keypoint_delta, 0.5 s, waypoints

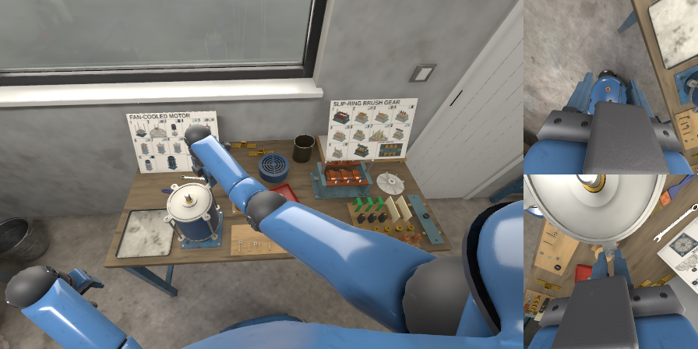R -189 695 498, 0 100 0, -74 0 67, 14. L -498 729 124, -14 98 10, 58 0 81, 58. Base. Head -13 53. Camera 953, 0 80 60, 100 0 0

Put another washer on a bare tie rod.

R500505501508500491491501507 L500500500 B500500500 E501500
